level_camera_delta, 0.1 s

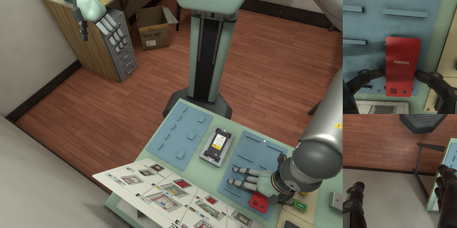R -258 374 554, 0 100 0, 93 0 -36, 126, tips 0 -75 145, 23 74 147, 0 74 147, -23 74 147. L 267 651 105, 1 100 0, 86 -1 -52, 52, tips 0 36 132, 23 -102 129, 0 -34 133, -23 -102 129. Base. Camera 660, -4 84 54, 100 5 0

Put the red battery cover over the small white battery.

R500500500500500500500i500500500m500500500r500500500 L501505500500500500501t500500500i500499500r500500500 B500500500
